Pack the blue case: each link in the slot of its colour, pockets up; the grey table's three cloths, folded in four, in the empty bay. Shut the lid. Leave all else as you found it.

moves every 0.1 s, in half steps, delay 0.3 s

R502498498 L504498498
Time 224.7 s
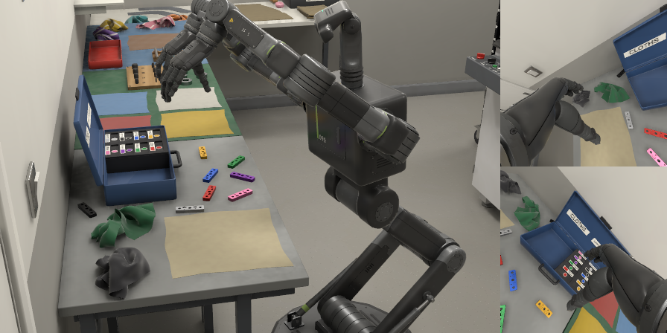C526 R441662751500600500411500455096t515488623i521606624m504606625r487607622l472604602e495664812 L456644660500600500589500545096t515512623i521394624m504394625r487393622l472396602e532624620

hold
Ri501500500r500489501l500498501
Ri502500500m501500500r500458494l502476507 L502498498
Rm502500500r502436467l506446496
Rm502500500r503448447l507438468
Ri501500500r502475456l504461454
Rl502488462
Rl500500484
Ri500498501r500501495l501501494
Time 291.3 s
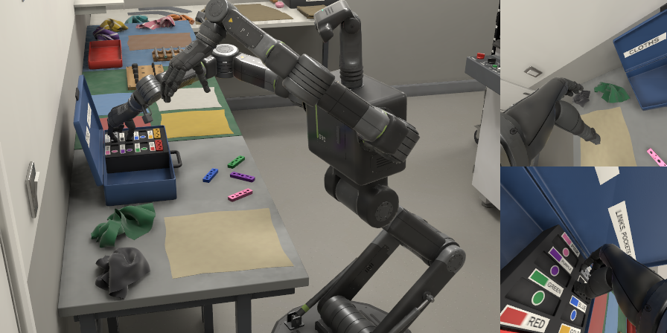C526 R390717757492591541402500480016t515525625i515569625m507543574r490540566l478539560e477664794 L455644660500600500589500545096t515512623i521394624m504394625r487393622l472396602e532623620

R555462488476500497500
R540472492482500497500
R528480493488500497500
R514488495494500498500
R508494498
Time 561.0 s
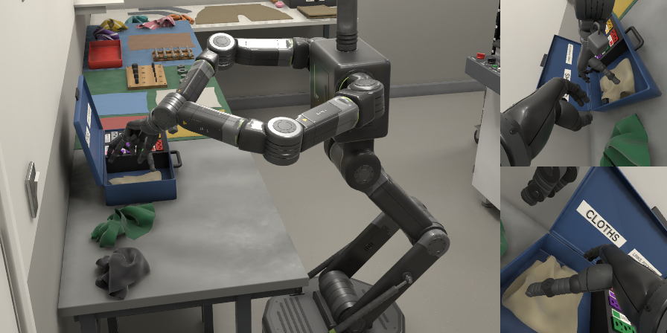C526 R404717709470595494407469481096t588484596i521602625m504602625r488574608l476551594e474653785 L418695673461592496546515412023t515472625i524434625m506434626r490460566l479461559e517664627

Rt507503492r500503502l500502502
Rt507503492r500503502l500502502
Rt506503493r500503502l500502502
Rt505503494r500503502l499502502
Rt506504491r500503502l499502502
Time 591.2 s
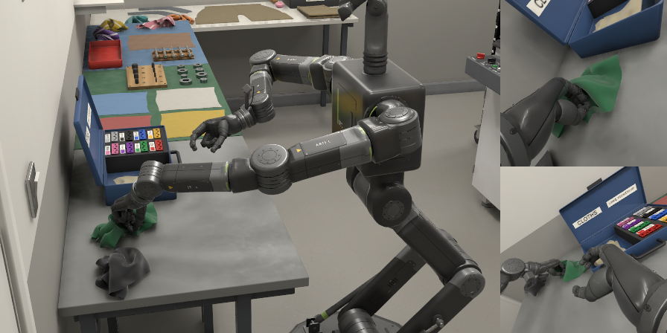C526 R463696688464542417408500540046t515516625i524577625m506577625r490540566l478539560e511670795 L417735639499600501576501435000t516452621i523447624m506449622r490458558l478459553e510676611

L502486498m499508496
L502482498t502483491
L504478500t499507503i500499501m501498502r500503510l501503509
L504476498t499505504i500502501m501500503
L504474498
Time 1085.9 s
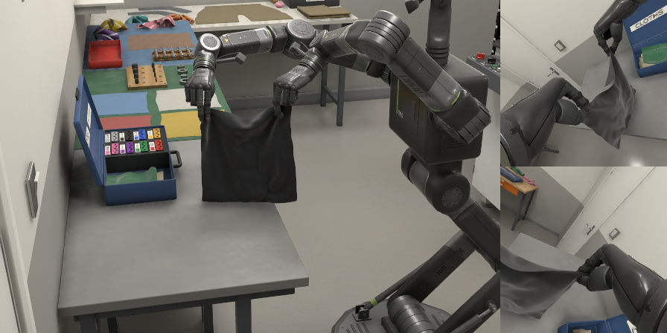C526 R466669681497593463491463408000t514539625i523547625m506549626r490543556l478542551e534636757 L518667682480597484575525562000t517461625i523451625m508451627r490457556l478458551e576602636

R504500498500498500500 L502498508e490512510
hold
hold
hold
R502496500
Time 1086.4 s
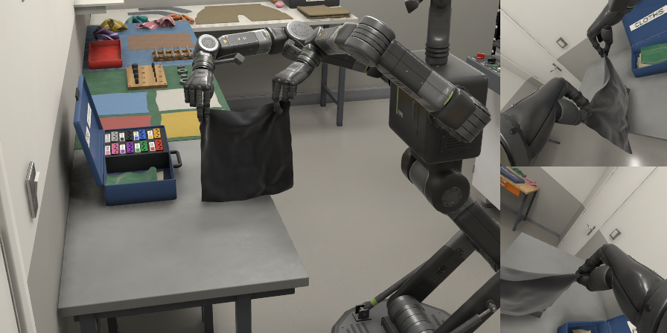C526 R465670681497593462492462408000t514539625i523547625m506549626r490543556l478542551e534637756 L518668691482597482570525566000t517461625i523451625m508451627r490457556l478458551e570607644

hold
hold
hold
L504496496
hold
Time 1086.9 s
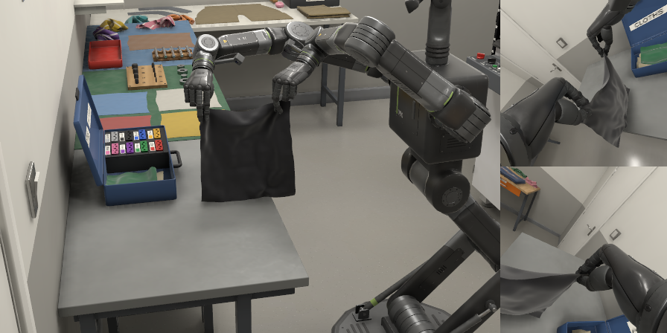C526 R465670681497593462492462408000t514539625i523547625m506549626r490543556l478542551e534637756 L518668691482597482571525566000t517461625i523451625m508451627r490457556l478458551e570607644

hold
L502498498
hold
hold
hold
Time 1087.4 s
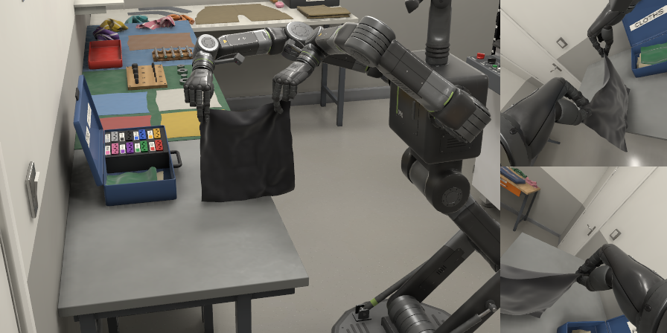C526 R465670681497593462492462408000t514539625i523547625m506549626r490543556l478542551e534637756 L518667691482597482571525566000t517461625i523451625m508451627r490457556l478458551e570607644

hold
hold
hold
hold
R506498498 L506498498 B501500500
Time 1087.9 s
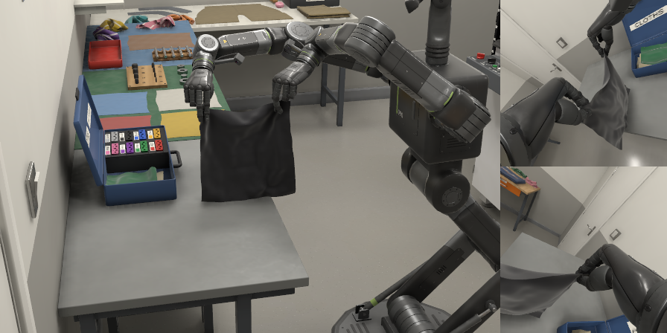C526 R465670681497593462492462408000t514539625i523547625m506549626r490543556l478542551e534637756 L518668691482597482571525566000t517461625i523451625m508451627r490457556l478458551e570607644

R510498498 L510498500 B503500500
R514498501 L514498501 B505500500
R520498501 L518498501 B508500500
R524498503 L524498501 B511500500
R528498503 L528498503 B513500500
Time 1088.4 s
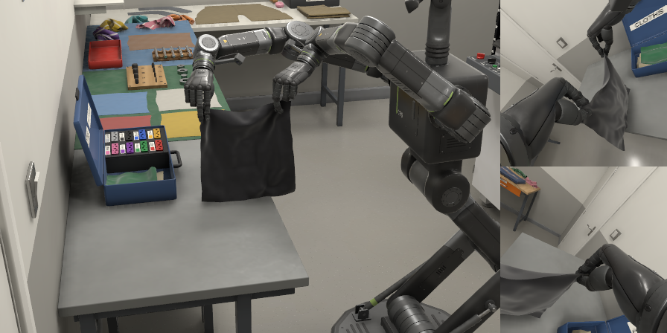C526 R465670681497593462492462408000t514539625i523547625m506549626r490543556l478542551e533637757 L518667691482597482571525566000t517461625i523451625m508451627r490457556l478458551e570607644

R530498503 L530500503 B513500500
R534496504 L534498504 B514500500
R536494504 L536496504 B515500500
R534496504 L534498504 B515500500
R532498503 L530500503 B514500501
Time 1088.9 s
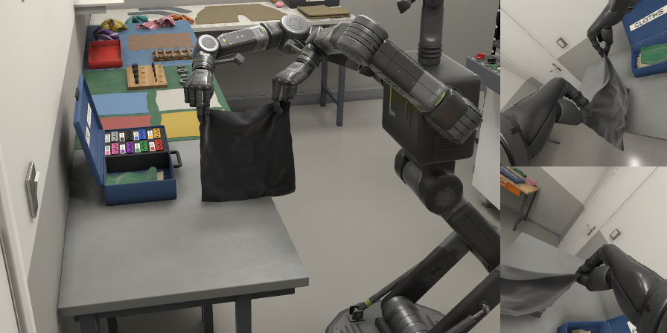C526 R465670681497593462492462408000t514539625i523547625m506549626r490543556l478542551e530633764 L518668691482597482571525566000t517461625i523451625m508451627r490457556l478458551e565606643

R530498503 L528498503 B513500501
R528498503 L528496501 B511500500
R524496501 L524498501 B509500499
R518496501 L520498501 B507500500
R514498501 L514498501 B505500500
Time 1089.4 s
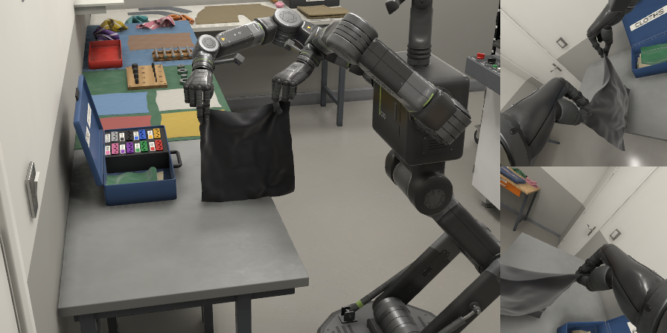C526 R465670681497593462493462408000t514539625i523547625m506549626r490543556l478542551e525630770 L518668691482597482570525566000t517461625i523451625m508451627r490457556l478458551e559605642

hold
R504498498
hold
hold
hold
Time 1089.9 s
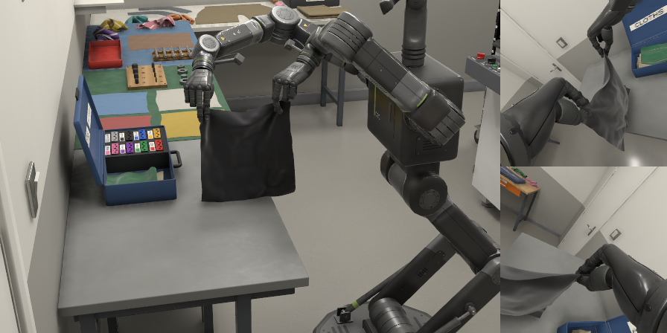C526 R465670681497593462492462408000t514539625i523547625m506549626r490543556l478542551e523629773 L518668691482597482571525566000t517461625i523451625m508451627r490457556l478458551e556604642

hold
R496494498502498500500 L500494498
R490490498502494500500 L500488500
R484486495504492500500 L500484500
R480484495506492500500 L498484500500498502500
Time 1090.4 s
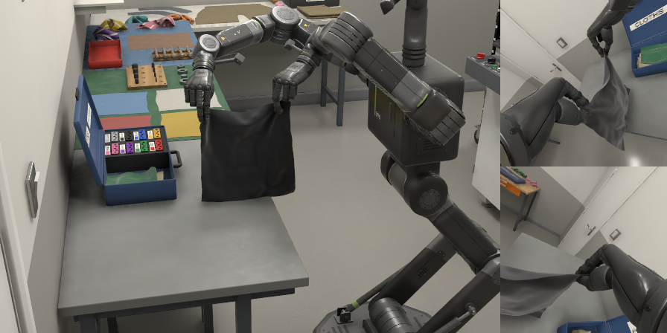C526 R465670681497593462492462408000t514539625i523547625m506549626r490543556l478542551e523629773 L518668691482597482571525566000t517461625i523451625m508451627r490457556l478458551e556604642

R478482495506492500500 L498484500
R480484495504490500500 L498484502
R486486497504492500500 L498486502500498500500
R492490498 L500490500
R496494498502498500500
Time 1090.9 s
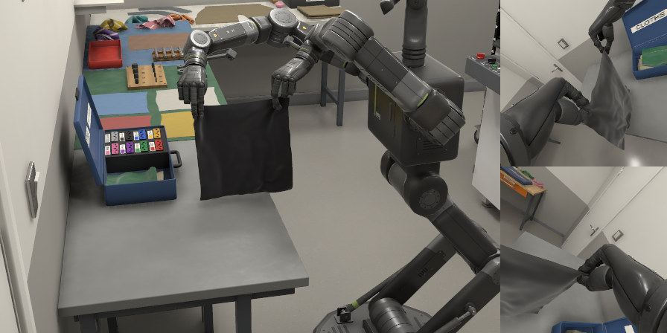C526 R460667681499594466498466406000t514539625i523547625m506549626r490543556l478542551e521630765 L517665691481597482570526567000t517461625i523451625m508451627r490457556l478458551e557603642

L504496498
hold
hold
hold
hold
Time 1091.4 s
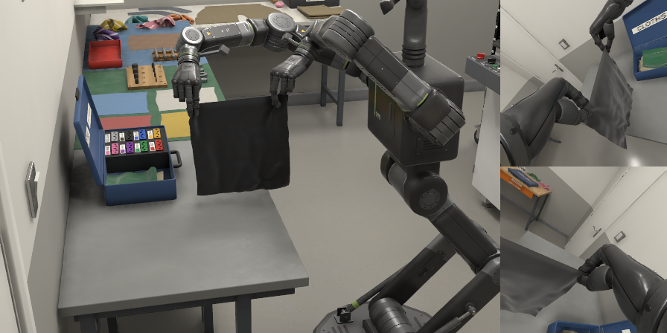C526 R458665681501595467502467405000t514539625i523547625m506549626r490543556l478542551e519631759 L516663692482597482569526567000t517461625i523451625m508451627r490457556l478458551e557603643

hold
hold
hold
hold
hold
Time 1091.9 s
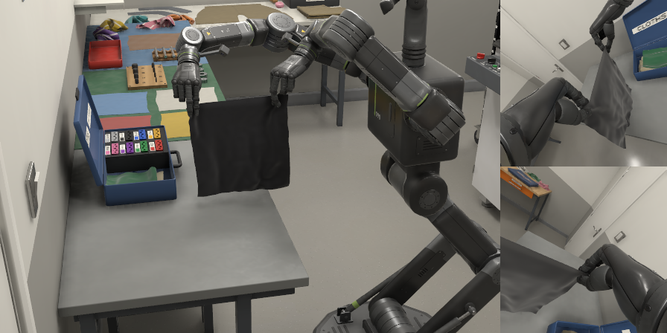C526 R458665680501595467502467405000t514539625i523547625m506549626r490543556l478542551e519631759 L516663692482597482569526567000t517461625i523451625m508451627r490457556l478458551e557603643

R507506488 L504506490502500500500
R509516478502500500500 L505516478
R512526466 L506526466502500498500e485516467
R512530459502502500500 L508532458
R514532455502504500500 L508532452502498498500e498504464
R514528453500504500500 L510528450502496498500e513488469
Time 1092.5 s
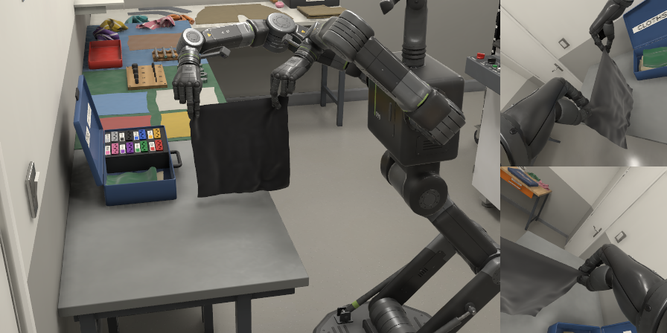C526 R458667679501595468502468405000t514539625i523547625m506549626r490543556l478542551e519631758 L516664690482597482569526568000t517461625i523451625m508451627r490457556l478458551e557603641

R514522451500506502500 L512522451502494498500e521480471
R514520449500508502500 L512520449502494498500e516488465
R514518447500510500500 L510518446502492496500e508498460
R512522447498510500500 L510520446504492496500
R510524448498512500500 L510524446504492496500
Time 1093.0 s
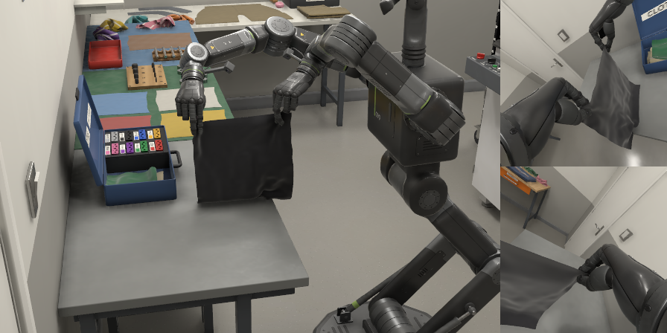C526 R461675668500595469499469405000t514539625i523547625m506549627r490543556l478542551e518633754 L518672679484597484568523569000t517461625i523451625m508451627r490457556l478458551e557603632

R510524450498512502500 L510526448502492498500
R512524453498512502500 L510526452502490498500
R514526453496514502500 L510526454502488498500
R512530455496514500500 L510528454502490496500
R512532455498514500500 L510532452502490496500
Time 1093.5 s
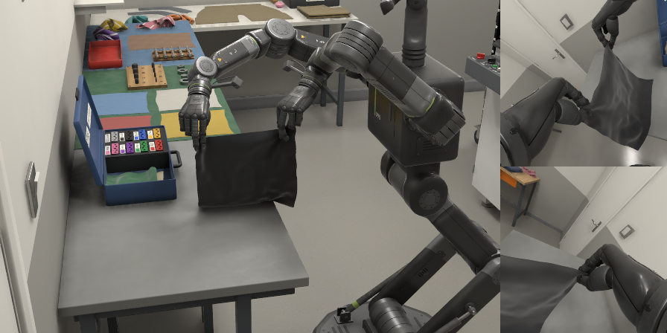C526 R464681654497595468490468406000t514539625i523547625m506549626r490543556l478542551e518633748 L521679665487598486564519575000t517461625i523451625m508451627r490457556l478458551e559605622

R510534454498514502500 L508532454504490498500
R510532454498512502500 L508534454504490498500
R512534459498510502500 L510534456502492498500e503514468
R512534459498510502500 L510534458500492498500
R512536460498510502500 L510534460500494500500
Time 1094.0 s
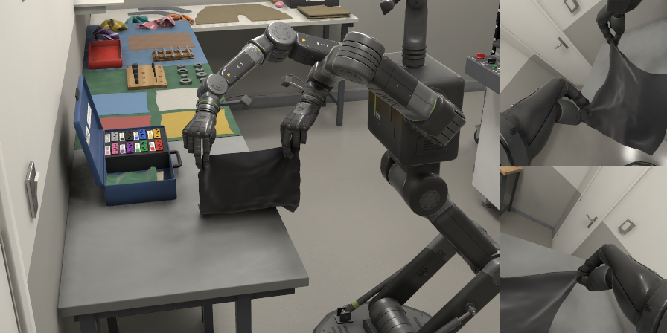C526 R466689643492594466479466408000t514539625i523547625m506549626r490543556l478542551e518634741 L523687654491599487557516581000t517461625i523451625m508451627r490457556l478458551e559609612

R510536462496508502500 L510538460500494500500
R510538462 L508540462
R508540464498504500500 L508538464500496500500e495532468
R505534472 L507534470e495532470
R507528478e501530482 L507528478
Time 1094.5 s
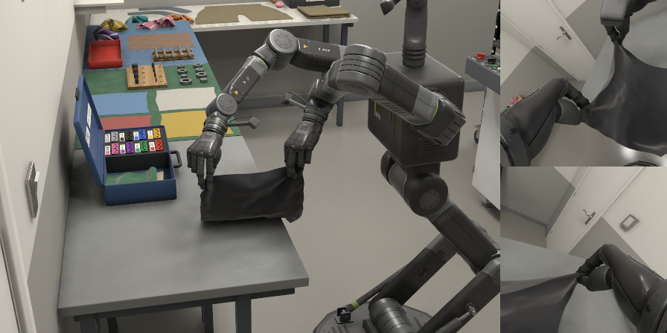C526 R469699632489593465472463411000t514539625i523547625m506549626r490543556l478542551e518638733 L525696643493599488552514584000t517461625i523451625m508451627r490457556l478458551e559613605

R507520486e498528490 L505522486
R504516492e498526494 L504514492
L502506498
R502500500 L502500500
R502496500
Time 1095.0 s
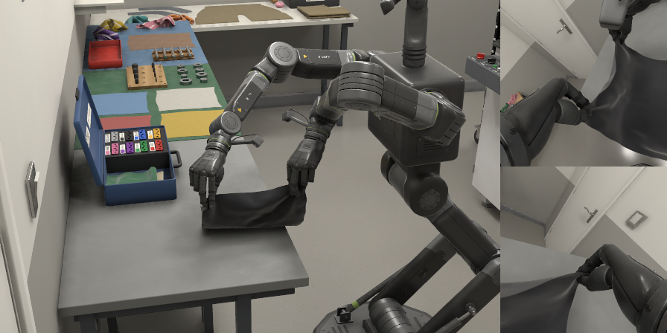C526 R470708624488593465470463412000t514539625i523547625m506549626r490543556l478542551e518646726 L527705635493599488551514585000t517461625i523451625m508451627r490457556l478458551e559620599

hold
R502498502 L502498502
hold
hold
L502498506
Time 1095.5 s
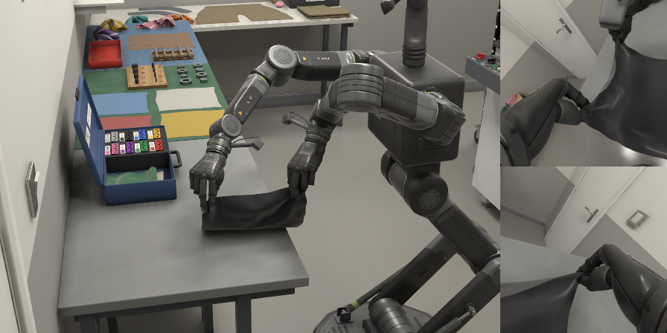C526 R470709624488593465470463412000t514539625i523547625m506549626r490543556l478542551e518647726 L527706635493599488551514585000t517461625i523451625m508451627r490457556l478458551e558620598

hold
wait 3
R499496512498500502500 L499498512
R499496524496500502500 L499498522498500502500
R496496540494498502500 L498500536494502506500
R496496550492496502500 L498500544490504508500
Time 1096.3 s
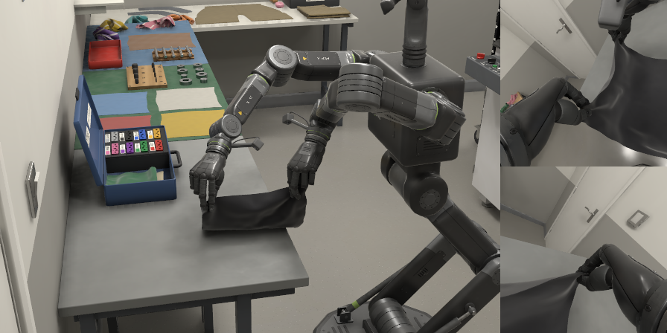C526 R470709624488593465470463412000t514539625i523547625m506549626r490543556l478542551e518647726 L527706635493599488551514585000t517461625i523451625m508451627r490457556l478458551e558621599

R493496556492494502500 L498502548488506507500
R495498556492492502500 L498504548488508507500
R495500556492490502500 L500508546488508507500
R498504554492490502500 L500510542490508510500
R496508552492488502500 L502516540490510510500e477510565
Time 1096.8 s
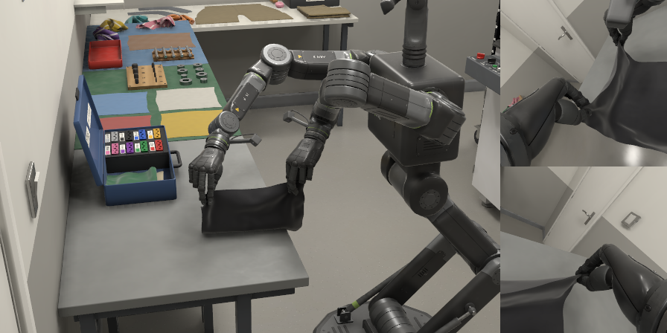C526 R469708633488591460473458413000t514539625i523547625m506549626r490543556l478542551e515650738 L526707643489598482552521583000t517461625i523451625m508451627r490457556l478458551e551621609

R496514550494486502500 L502520538490510508500
R496522548494486502500 L502526538490510508500
R498526544494486502500 L500528536492510508500e476542547
R498532540494484502500 L500530534492512510500e474560537
R498534538492484502500 L500532534492510510500e476568537
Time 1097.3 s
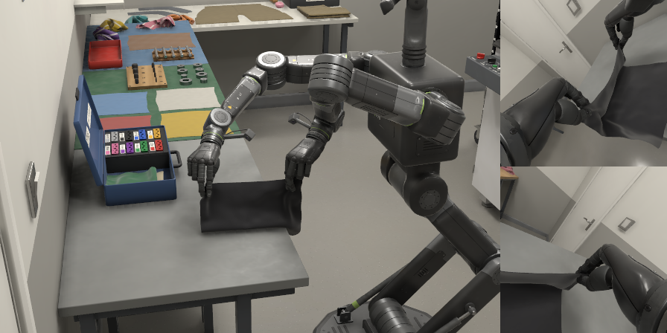C526 R467710646490588453482452414000t514539625i523547625m506549626r490543556l478542551e514661753 L525710654480594474557533576000t517461625i523451625m508451627r490457556l478458551e544624626

R500536538492486500500 L502532534490510510500e478568537
R500534540492486500500e508528508 L502532534490510510500e484562543
R498532540490488500500e512544507 L502532534490508510500e492546554
R500536538490490502500e514554505 L502534534492508510500e497532566
R500538538490492500500 L502532534492506510500e503528568
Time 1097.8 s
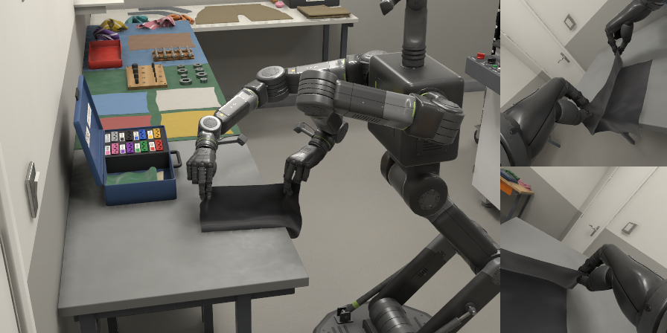C526 R466718657496584447494446416000t514539625i523547625m506549626r490543556l478542551e516674760 L524718663471590468560543567000t517461625i523451625m508451627r490457556l478458551e538638637

R500532534490494502500 L503530532492506510500e505526564
R501526526492496500500 L503528526494504510500e507522558
R501518516494498500500 L503522518496502506500e508518546
L504510510498500504500
hold
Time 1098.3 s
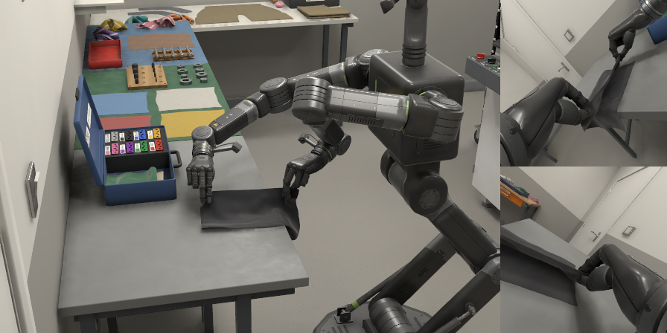C526 R465727666500579439501439421000t514539625i523547625m506549626r490543556l478542551e519684761 L524727672462584462560554559000t517461625i523451625m508451627r490457556l478458551e537648653

L502498498
hold
hold
hold
hold
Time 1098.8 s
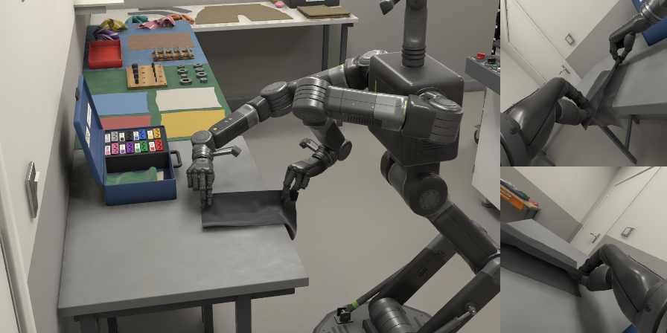C526 R465730668501577437501437423000t514539625i523547625m506549626r490543556l478542551e520687762 L524730674459582460559557557000t517461625i523451625m508451627r490457556l478458551e538650659

R502498496 L502498496
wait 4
Rt503518493i499494497m500492494r500500501l500500501 L502498500500502500500t500483493i498507497m497508495r500500501l500500501
R502496500t502505497i501505500m501503497r500499502l500500503 Lt499495497i500496500m498497497r500501502l501502504
R502496502t501492499i501515502m500516500r500498506l501498507 L502498500500504498500t498508499i501486501m500486499r500502505l501502506e498500494
Rt500487500i500518502m500516500r500498509l501498505 L502498500500504498500t499512500i501483500m500485499r500502508l501502507e497504488
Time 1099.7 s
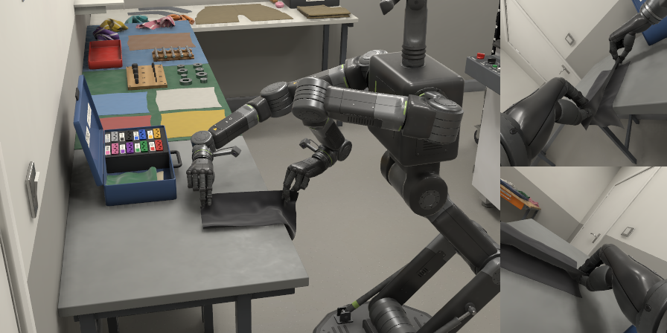C526 R465730668501578437501437422000t514539625i523547625m506549626r490543556l478542551e520687761 L523730674459582461559557557000t517461625i523451625m508451627r490457556l478458551e538650658

R502498502t500484501i499518500m499515500 L502498500502504498500t499515501i500485500m500484501
R502498502t500492500i500509499m499506499l500500502 L502498502502504498500t500508500i500492499m499492500l500501503
Rt500498500i500503499 L502498502502504498500t500502500i500498500m500497500r500500502
R502498502r500500501l500500502 L502496502502504500500r500500502e498500494
R502498502i500499500 L502498500502504500500e497506488
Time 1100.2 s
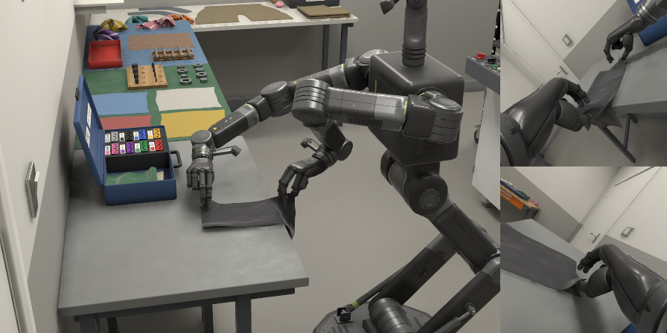C526 R465730669501578437501437422025t515527624i524566626m507567625r490540565l478539557e520687762 L523730674459583462562556556024t515473624i524434625m506434625r490460564l479461559e538650657

L502498500e497508488
R502496500l501500501 L502498500500502498500e498500494
L502498500500502500500
hold
hold
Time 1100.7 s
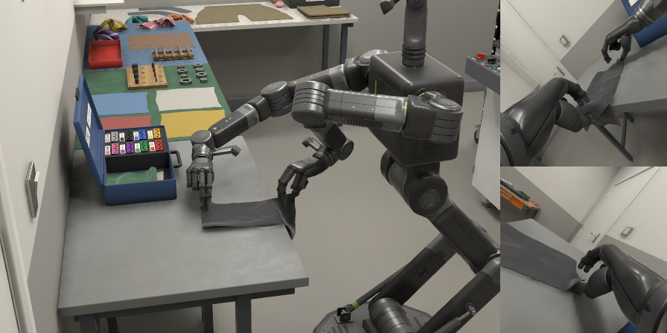C526 R465730669501578437501437422026t515527624i524567625m506567625r490540566l478539559e520687762 L523730675459584465564554554025t515473624i524433625m506433625r490460566l478461560e537651655

hold
R502498504 L502500502500502500500
R502498510500502500500 L502502508500504500500
R499498516500504500500 L503502516500508500500
R499496518500504500500 L505502520500510500500
R499494520502506500500 L505500520500510500500e502508508
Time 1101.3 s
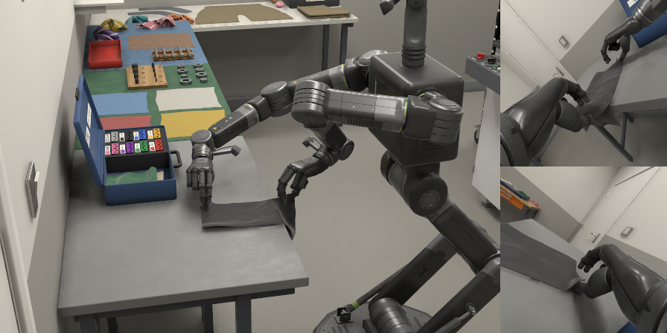C526 R465730670501578437501437422025t515527624i524567625m506567625r490540566l479539560e520687762 L523730676458584465564555554025t515473624i524433625m506433625r490460566l478461560e537651655

R499492520502506500500 L505500520500510500500e500508504
R501492520502506500500 L505500520502510500500e502504508
R501494520500506500500 L507500522502512500500e502506508
R501492520500506500500 L507498522500512500500
R501492518502506500500 L507498520500510500500
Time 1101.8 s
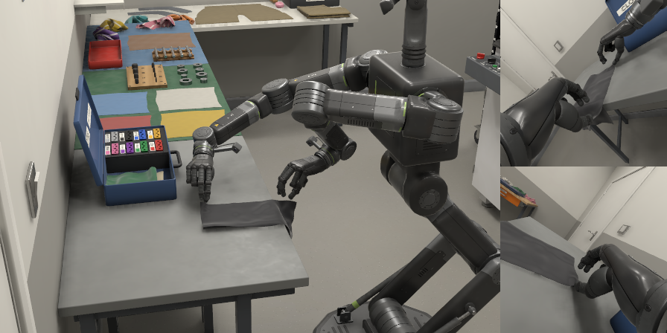C526 R464729675499578437498437422025t515527624i524567625m506567625r490540566l479539560e521686768 L524730681456584468569555548025t515473624i524433625m506433625r490460566l478461560e538652658

R501490516 L505496518500508500500
R501492512502504500500 L503496512500506500500
R502496506 L502498506
hold
hold
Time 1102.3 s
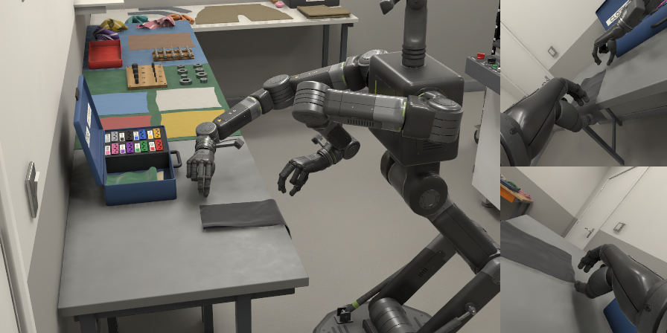C526 R463728680496579438494438422025t515527624i524567625m506567625r490540566l479539560e522685774 L524731687453584472573554542025t515473624i524433625m506433625r490460566l478461560e538653660

hold
hold
hold
hold
R502488500502504500500t500496500i500504500m500503500 L502486494502506498500t500504500i500496500m500496500e497496482
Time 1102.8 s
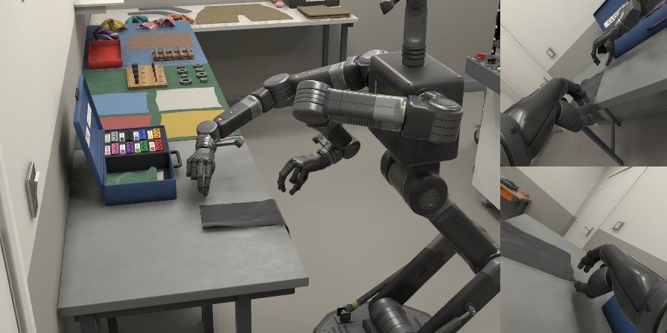C526 R463728681495579439493439421025t515527624i524567625m506567625r490540566l479539560e522685775 L524731688453584473573554541025t515473624i524433625m506433625r490460566l478461560e538652661

R504478500506510500500t500491500i500509500m500509500 L501474488502512496500t500509500i500491500m500491500e492480462
R508464502508518498500t500486500i500514500m500514500 L497460480504516494500t500514500i500486500m500486500e491468442
R512456503510522498500t500485500i500515500m500515500 L495454476504520492500t500515500i500485500m500485500e491460426
R514452503512526499500 L491450470504524490500e494456406
R518454501512526497500e497458522 L488452463502526490500e501460392
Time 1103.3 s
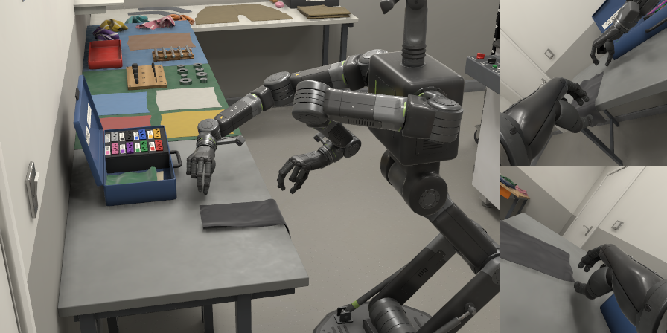C526 R463726681493580440491440421032t515523624i524570625m506571625r490540566l479539560e523683777 L524728687453585476576553539032t515477624i524430625m506429625r490460566l478461560e538651657

R524458501510528496500e499412524 L482456455502528492500e507460382
R528460499508528496500 L478462449502528492500e522464375
R532468503510530494500 L476468445502528492500e532476361
R536468500508528494500 L476468445502528492500e546484360
R536468500508530496500 L476468449500526494500e554478372
